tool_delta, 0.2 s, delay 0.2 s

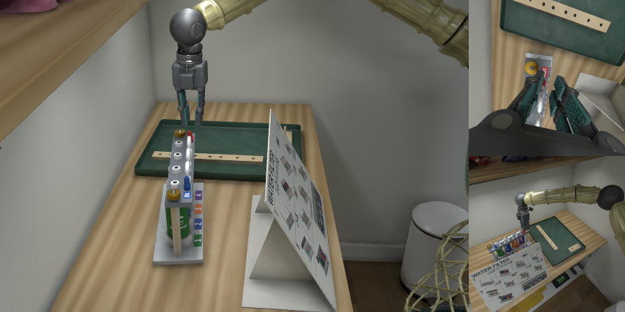R -111 519 1164, 0 100 -1, 99 0 -11, 22. Base. Camera 1557, 0 48 88, 100 0 0

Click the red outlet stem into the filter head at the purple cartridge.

R500564456 B500500500
